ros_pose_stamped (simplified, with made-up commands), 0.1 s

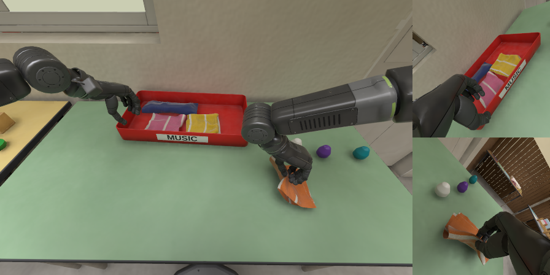R 400 -237 82, -14 -10 -98, 0 -99 10, 0, tips 15 41 124, 21 56 125, 4 56 125, -12 51 122, -28 53 109. L 546 240 176, 2 -8 -100, -88 47 -5, 35, tips 15 -22 124, 21 -72 125, 4 -72 125, -13 -73 122, -27 -75 109. Base. Head 0 40. Camera 139 1 516, 68 0 -73, 0 -100 0
right_pose: {position: {x: 0.4002, y: -0.2372, z: 0.0815}, orientation: {x: 0.996, y: -0.005, z: -0.072, w: 0.051}}
right_gripper: {position: 0.0000}
right_thumb: {thumb_x: 0.0150, thumb_y: 0.0410, thumb_z: 0.1236}
right_index: {index_x: 0.0208, index_y: 0.0556, index_z: 0.1253}
right_middle: {middle_x: 0.0039, middle_y: 0.0558, middle_z: 0.1251}
right_ring: {ring_x: -0.0120, ring_y: 0.0511, ring_z: 0.1217}
right_little: {little_x: -0.0277, little_y: 0.0525, little_z: 0.1093}
left_pose: {position: {x: 0.5456, y: 0.2398, z: 0.1763}, orientation: {x: 0.512, y: -0.858, z: 0.039, w: 0.014}}
left_gripper: {position: 0.0354}
left_thumb: {thumb_x: 0.0146, thumb_y: -0.0216, thumb_z: 0.1242}
left_index: {index_x: 0.0210, index_y: -0.0718, index_z: 0.1252}
left_middle: {middle_x: 0.0037, middle_y: -0.0722, middle_z: 0.1255}
left_ring: {ring_x: -0.0128, ring_y: -0.0727, ring_z: 0.1216}
left_little: {little_x: -0.0273, little_y: -0.0746, little_z: 0.1094}
base: {forward: 0.0000, left: 0.0000, turn_left: 0.000}
head: {pan: 0.001, tilt: 0.698}

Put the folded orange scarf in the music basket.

right_pose: {position: {x: 0.3999, y: -0.2352, z: 0.0734}, orientation: {x: 0.996, y: -0.005, z: -0.077, w: 0.046}}
right_gripper: {position: 0.0002}
right_thumb: {thumb_x: 0.0160, thumb_y: 0.0456, thumb_z: 0.1224}
right_index: {index_x: 0.0205, index_y: 0.0522, index_z: 0.1242}
right_middle: {middle_x: 0.0040, middle_y: 0.0537, middle_z: 0.1243}
right_ring: {ring_x: -0.0120, ring_y: 0.0516, ring_z: 0.1217}
right_little: {little_x: -0.0275, little_y: 0.0533, little_z: 0.1093}
left_pose: {position: {x: 0.5458, y: 0.2400, z: 0.1762}, orientation: {x: 0.512, y: -0.858, z: 0.039, w: 0.014}}
left_thumb: {thumb_x: 0.0148, thumb_y: -0.0214, thumb_z: 0.1242}
left_index: {index_x: 0.0209, index_y: -0.0720, index_z: 0.1250}
left_middle: {middle_x: 0.0037, middle_y: -0.0723, middle_z: 0.1255}
left_ring: {ring_x: -0.0128, ring_y: -0.0728, ring_z: 0.1215}
left_little: {little_x: -0.0273, little_y: -0.0747, little_z: 0.1094}
